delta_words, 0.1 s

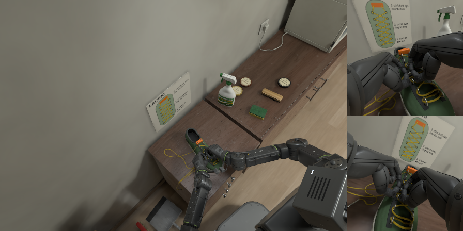R 60 1215 443, -48 88 6, -49 -32 81, 0, tips 15 32 90, 16 44 92, 6 37 62, -8 34 55, -18 33 50. L 47 1219 435, 38 76 52, 56 26 -79, 0, tips 15 -32 91, 16 -44 92, 6 -37 54, -8 -35 49, -18 -34 44. Base. Camera 1295, -9 86 50, 99 10 0

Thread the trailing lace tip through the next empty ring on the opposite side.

R right 0t501503498i501496498m500500497r500500497l501500498 L right 0t500503500i500498500m500500501r500500500l500500500 B500500500
